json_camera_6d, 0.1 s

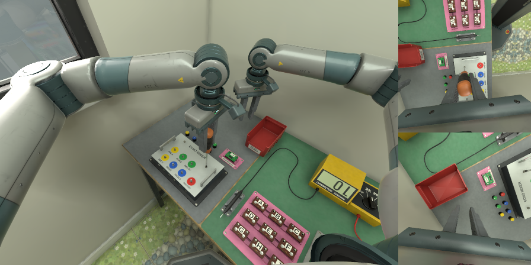R 190 -66 722, 0 65 76, -98 15 -13, 30. L 24 36 553, 0 65 76, -65 57 -49, 29. Base. Head -12 49. Camera 626, 0 -66 -75
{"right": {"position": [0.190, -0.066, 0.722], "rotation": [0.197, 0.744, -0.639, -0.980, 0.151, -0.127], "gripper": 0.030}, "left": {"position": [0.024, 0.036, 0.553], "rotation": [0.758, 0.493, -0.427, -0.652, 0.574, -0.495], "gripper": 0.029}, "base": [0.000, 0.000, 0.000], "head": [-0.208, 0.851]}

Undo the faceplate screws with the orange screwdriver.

{"right": {"position": [0.190, -0.066, 0.722], "rotation": [0.197, 0.744, -0.639, -0.980, 0.151, -0.127], "gripper": 0.030}, "left": {"position": [0.024, 0.040, 0.555], "rotation": [0.998, 0.038, -0.041, -0.056, 0.757, -0.651], "gripper": 0.000}, "base": [0.000, 0.000, 0.000], "head": [-0.206, 0.851]}
